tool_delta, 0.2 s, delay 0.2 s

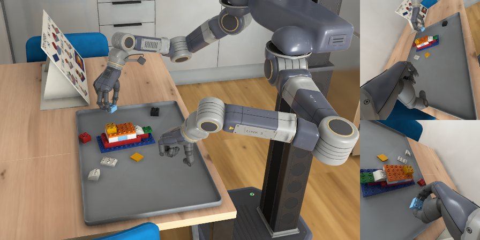R -238 828 1381, 0 100 0, -52 0 -85, 26, tips 15 26 124, 24 67 125, 6 67 125, -9 41 57, -21 41 52. L 9 766 983, 0 100 0, 75 0 -66, 26, tips 16 -18 107, 17 -75 108, 7 -43 74, -10 -40 66, -21 -39 60. Base. Camera 907, 1 54 84, 100 -2 0

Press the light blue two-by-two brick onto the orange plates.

R536521493500500466485t502523493i498487496m500488495r499502499l500500500 L500500500500500500499t500500500i500500500m500500500r500500500l500500500
